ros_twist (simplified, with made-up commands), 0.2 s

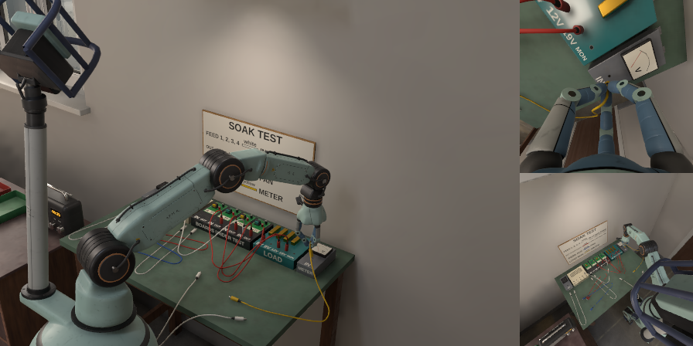R 606 -238 111, 1 -1 -100, 50 -87 1, 2, tips 0 -8 146, 10 5 147, -7 4 146. Base. Camera -752 -960 1131, 74 51 -45, 58 -81 3

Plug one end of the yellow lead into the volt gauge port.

twist: {linear: {x: 0.010, y: 0.008, z: -0.006}, angular: {x: 0.00, y: 0.00, z: 0.00}}
gripper: {position: 0.000}
thumb: {thumb_x: 0.000, thumb_y: 0.000, thumb_z: 0.000}
index: {index_x: 0.000, index_y: 0.000, index_z: 0.000}
middle: {middle_x: 0.000, middle_y: 0.000, middle_z: 0.000}
cmd_vel: {linear: {x: 0.000, y: 0.000}, angular: {z: 0.00}}
